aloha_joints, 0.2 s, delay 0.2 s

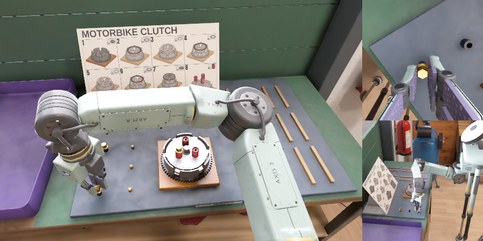R joints 4 103 -77 103 -74 100 41, 538 363 51, 0 0 -100, 87 -49 0, 14. Torso joints 580. Camera 225 178 590, 69 -7 -72, -10 -100 0
[0.070, 1.798, -1.339, 1.796, -1.296, 1.740, 0.721, 0.11, 0.580]

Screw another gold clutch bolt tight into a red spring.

[0.067, 1.809, -1.323, 1.784, -1.283, 1.755, 0.692, 0.07, 0.580]
